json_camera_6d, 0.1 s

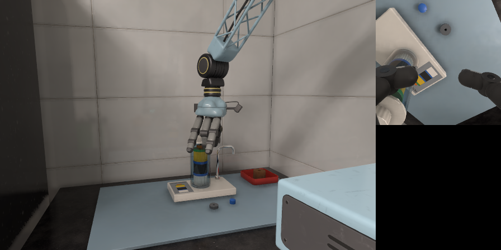R 83 77 864, -1 100 10, -39 9 -92, 50, tips 0 -38 159, 30 125 157, 0 36 161, -30 124 157. Camera 415, -1 -99 -13
{"arm": {"position": [0.083, 0.077, 0.864], "rotation": [0.922, 0.045, -0.385, -0.388, 0.086, -0.918], "gripper": 0.050, "thumb": [0.000, -0.038, 0.159], "index": [0.030, 0.125, 0.157], "middle": [0.000, 0.036, 0.161], "ring": [-0.030, 0.124, 0.157]}}

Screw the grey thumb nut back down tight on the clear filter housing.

{"arm": {"position": [0.087, 0.136, 0.856], "rotation": [0.964, 0.025, -0.263, -0.264, 0.102, -0.959], "gripper": 0.050, "thumb": [0.000, -0.037, 0.159], "index": [0.030, 0.126, 0.157], "middle": [0.000, 0.035, 0.161], "ring": [-0.030, 0.125, 0.157]}}
